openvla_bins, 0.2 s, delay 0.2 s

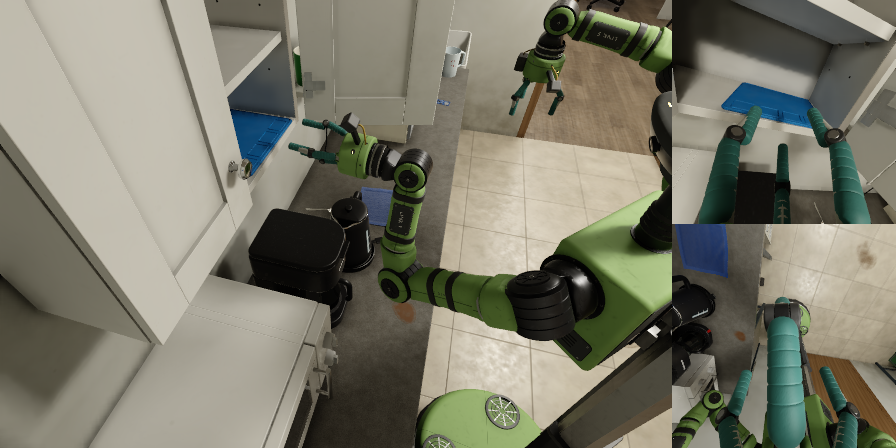R 511 -307 1051, 2 69 73, 88 -36 31, 102. L -67 -167 794, -92 -29 26, 28 -96 -8, 60. Camera 1966, -2 -69 -73

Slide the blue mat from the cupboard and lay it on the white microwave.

128 128 128 128 128 128 255 128 128 128 128 128 128 151
